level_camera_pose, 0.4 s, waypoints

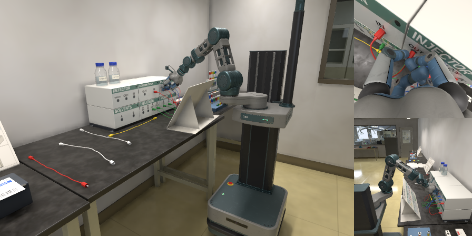R -83 262 1611, -63 74 24, 59 26 76, 0, tips 0 -26 159, 4 0 151, 0 -13 138, 23 0 98. Base. Camera 1250, -1 29 96, 100 2 0
R479565653437574524559526576000t500500500i500500500m500500500r500500500 B500500500

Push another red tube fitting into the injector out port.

R478565654436573525560526576000t500529485i487500490m500507506
